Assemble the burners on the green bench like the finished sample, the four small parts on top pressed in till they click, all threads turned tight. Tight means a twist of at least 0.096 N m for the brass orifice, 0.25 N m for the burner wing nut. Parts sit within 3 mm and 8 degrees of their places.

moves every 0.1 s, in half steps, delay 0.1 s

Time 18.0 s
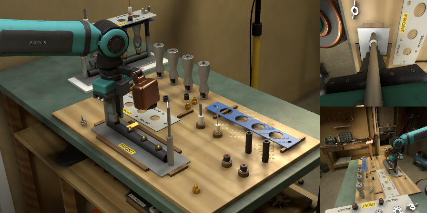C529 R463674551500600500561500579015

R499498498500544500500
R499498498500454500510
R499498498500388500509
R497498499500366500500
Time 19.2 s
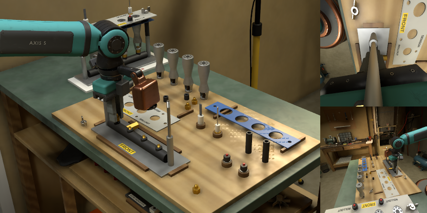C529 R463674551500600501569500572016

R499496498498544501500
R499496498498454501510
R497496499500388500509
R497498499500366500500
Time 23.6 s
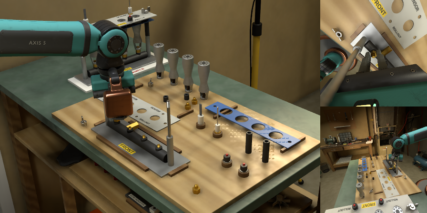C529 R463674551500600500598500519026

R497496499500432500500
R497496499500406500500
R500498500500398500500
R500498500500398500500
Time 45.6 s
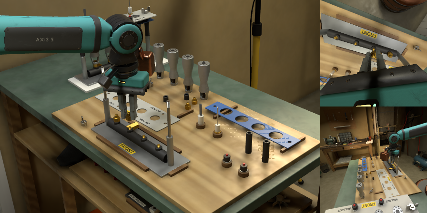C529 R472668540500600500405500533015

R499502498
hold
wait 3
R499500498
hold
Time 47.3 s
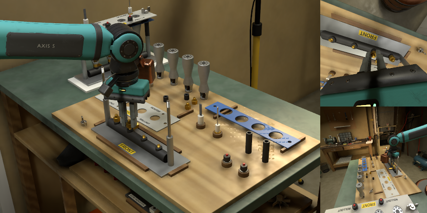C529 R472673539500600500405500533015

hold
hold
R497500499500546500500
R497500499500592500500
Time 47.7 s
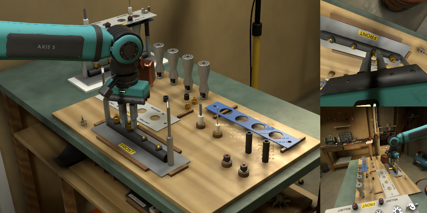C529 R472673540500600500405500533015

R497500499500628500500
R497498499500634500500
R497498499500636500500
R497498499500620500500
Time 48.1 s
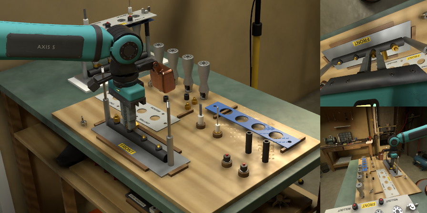C529 R472673540500600501453499588015

R499498498498544501500
R499498498498454501510
R499498498500388500509
R497498499500366500500
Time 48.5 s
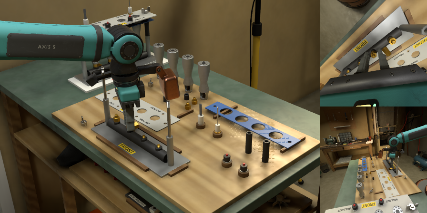C529 R472673540500600500468500595025

R497498499502364499500
R498498501500380500500
R500498500500458500500
R500498500500546500486
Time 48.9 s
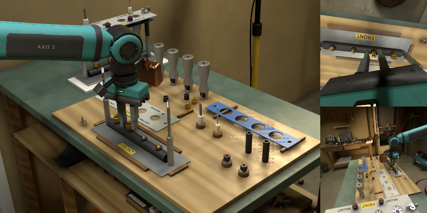C529 R472673540500600500411500545024

R499498498500612500500
R497498499500634500500
R497498499500636500500
R497498499500620500494
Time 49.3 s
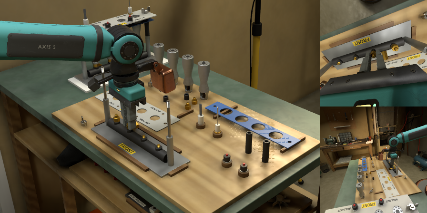C529 R472673540500600500453500588016

R497498499500544500500
R497498499500454500510
R497498499500388500509
R497498499500366500500
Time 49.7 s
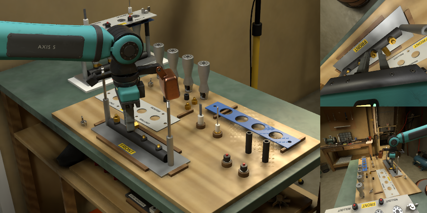C529 R472673540500600500477500597025

R499498498500364500500
R499498498500380500500
R499498498502458499500
R499498498502546499486
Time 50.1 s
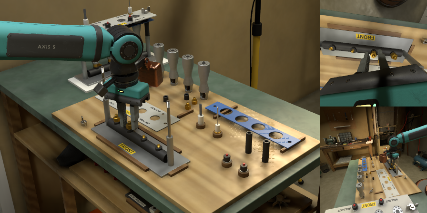C529 R472674540500600500411500545024

R499498498500612500500
R497498499500632500500
R497498499500636500500
R497496499500622500494
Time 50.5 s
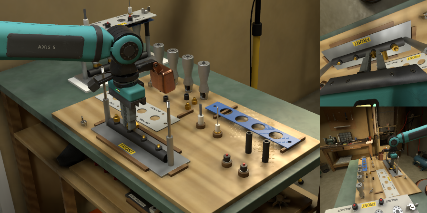C529 R472674540500600500444500583016

R499496498500544500500
R499496498500460500510
R499496498500420500509
R497496499500428500500
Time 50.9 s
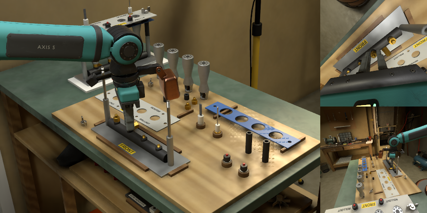C529 R472674540500600500478500598019

R498498501500446500500
R498498501500454500500
R499498498500456500500
R499498498500452500500
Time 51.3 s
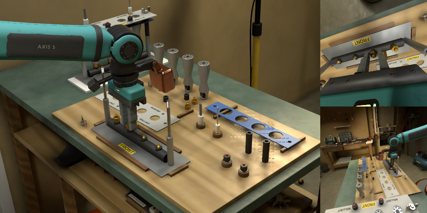C529 R472673540500600500442500581024

R499498498500428500500
R497498499500408500500
R497498499500458500500
R497498499500540500486
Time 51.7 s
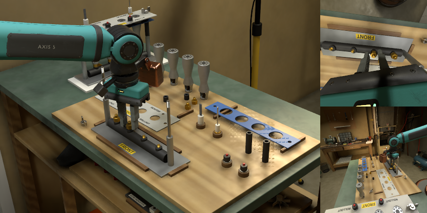C529 R472674540500600500411500545024

R500498500500608500500
R500498500500632500500
R500498500500636500500
R497498499499626498500
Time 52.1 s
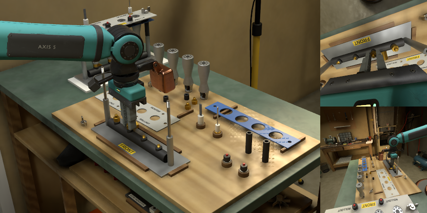C529 R472673540499600500451500587016

R497498499499552498494
R497498499499462498510
R497498499500392500509
R497498499500368500500
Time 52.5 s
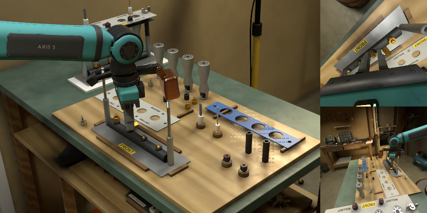C529 R472674540500600500470500595026

R499498498500364500500
R499498498500374500500
R499498498500448500500
R499498498501538502486
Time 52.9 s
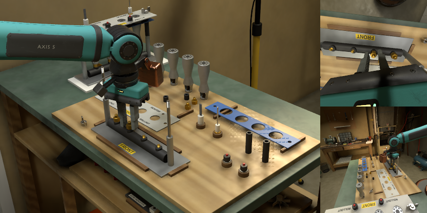C529 R472674540500600500411500545024

R499498498500608500500
R497498499500632500500
R497498499499636498500
R497498499500626500494
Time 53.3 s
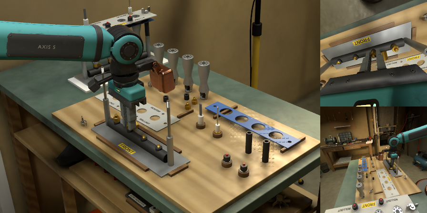C529 R472674540500600500451500587016

R499498498500552500500
R499498498500462500510
R499498498499394498509
R499498498500368500500
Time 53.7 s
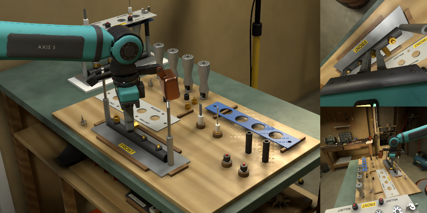C529 R472674540500600500479500598015

R497496499500364500500
R497498499500374500500
R498498501502448499500
R500498500500538500486
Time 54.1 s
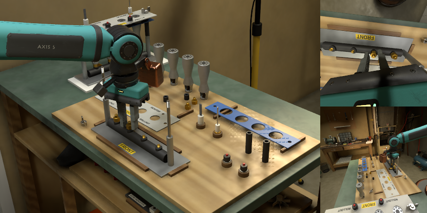C529 R472674540500600500411500546024

R499498498500608500500
R499498498500632500500
R499498498500636500500
R499498498500630500494
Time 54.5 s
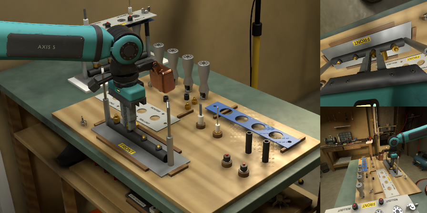C529 R472674540500600500451500587016

R499498498500594500500
R499498498499550498500
hold
hold
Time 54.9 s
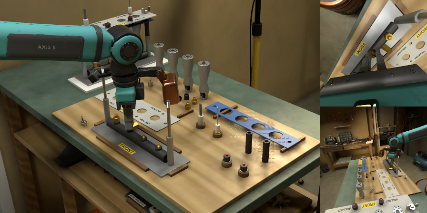C529 R472674540500600500501500600015

hold
R499498498500500500510
R499498498500496500509
R497498499500468500500
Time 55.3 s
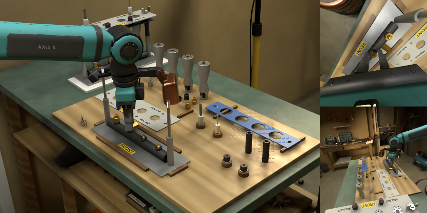C529 R472674540500600500502500600025

R497496499500434500500
R497496499500406500500
R500496500500398500500
R500498500500396500500
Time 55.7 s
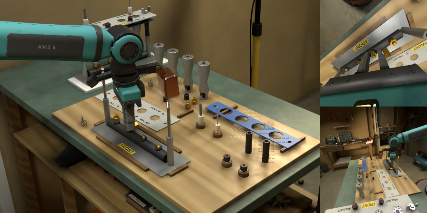C529 R472673540500600500470500595024

R497498499502398499500
R497498499502398499500
R497498499502410499500
R499498498500478500500
